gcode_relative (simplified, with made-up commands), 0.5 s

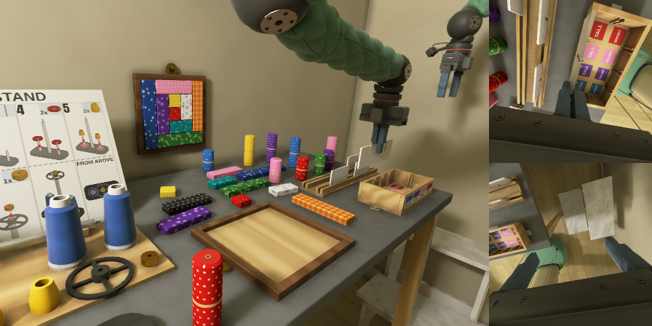R 545 -456 288, 0 0 -100, 0 -100 0, 110. L 589 -113 135, 1 0 -100, -100 -3 -1, 4. Base. Camera 232 692 317, 72 -63 -29, -65 -76 5

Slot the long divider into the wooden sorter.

T1 G91 G1 X0.0 Y-0.3 Z-0.1
T2 G91 G1 X-60.5 Y-22.0 Z-12.8 A-0.2 B0.2 C-0.4 S0.5
